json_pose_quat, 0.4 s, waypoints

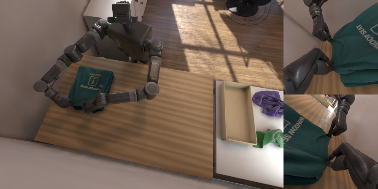R 676 -127 94, 0 12 -99, 0 99 12, 0, tips 15 38 125, 18 52 126, 6 45 63, -10 43 56, -22 42 51. L 629 20 92, 5 -9 -99, -53 84 -10, 0, tips 14 -40 126, 17 -51 125, 6 -45 63, -10 -43 56, -22 -42 51. Base. Camera 730 499 1070, -34 -21 -92, -49 87 -1
{"right": {"position": [0.676, -0.127, 0.094], "rotation": [0.000, -0.002, -0.998, -0.061], "gripper": 0.000, "thumb": [0.015, 0.038, 0.125], "index": [0.018, 0.052, 0.126], "middle": [0.006, 0.045, 0.063], "ring": [-0.010, 0.043, 0.056], "little": [-0.022, 0.042, 0.051]}, "left": {"position": [0.629, 0.020, 0.092], "rotation": [0.012, -0.275, 0.960, -0.049], "gripper": 0.000, "thumb": [0.014, -0.040, 0.126], "index": [0.017, -0.051, 0.125], "middle": [0.006, -0.045, 0.063], "ring": [-0.010, -0.043, 0.056], "little": [-0.022, -0.042, 0.051]}, "base": [0.000, 0.000, 0.000]}

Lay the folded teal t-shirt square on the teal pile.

{"right": {"position": [0.675, -0.128, 0.089], "rotation": [0.000, -0.002, -0.998, -0.060], "thumb": [0.016, 0.050, 0.121], "index": [0.019, 0.041, 0.122], "little": [-0.021, 0.042, 0.051]}, "left": {"position": [0.630, 0.020, 0.088], "thumb": [0.016, -0.054, 0.122], "index": [0.019, -0.040, 0.121], "little": [-0.021, -0.041, 0.051]}}
